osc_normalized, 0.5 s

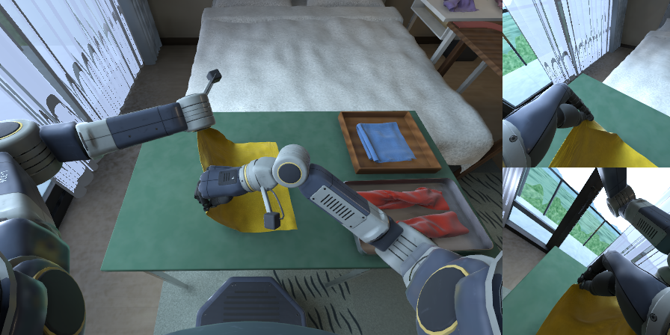R 301 106 959, 1 38 -92, 0 92 38, 0, tips 15 42 125, 24 47 124, 6 48 127, -10 43 56, -22 42 51. L 578 155 961, 41 -24 -88, -50 -86 1, 0, tips 8 -51 122, 19 -38 121, 6 -46 62, -10 -43 56, -22 -42 51. Base. Head 0 57. Camera 72 0 1461, 56 0 -83, 0 -100 0

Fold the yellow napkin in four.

[-0.046, -0.161, 0.006, 0.005, 0.010, 0.024, 1.00, 0.000, 0.000, 0.000, 0.000, 0.000, 0.000, 0.000, 0.000, 0.000, 0.000, 0.000, 0.000, 0.000, 0.000, 0.000, -0.047, -0.203, 0.000, 0.013, 0.011, 0.001, 1.00, 0.000, 0.000, 0.000, 0.000, 0.000, 0.000, 0.000, 0.000, 0.000, 0.000, 0.000, 0.000, 0.000, 0.000, 0.000, 0.000, 0.000, 0.000, 0.000, 0.000]
